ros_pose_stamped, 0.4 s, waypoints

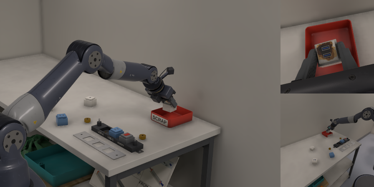R 831 187 84, 68 16 -72, 23 -97 0, 41. Base. Camera -328 -1209 772, 55 76 -34, 82 -58 3
pose: {position: {x: 0.8311, y: 0.1871, z: 0.0842}, orientation: {x: -0.920, y: -0.108, z: -0.373, w: 0.044}}
gripper: {position: 0.0406}
base: {forward: 0.0000, left: 0.0000, turn_left: 0.000}

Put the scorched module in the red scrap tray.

pose: {position: {x: 0.8311, y: 0.1871, z: 0.0782}, orientation: {x: -0.920, y: -0.108, z: -0.373, w: 0.044}}
gripper: {position: 0.0307}
base: {forward: -0.0002, left: -0.0001, turn_left: 0.000}
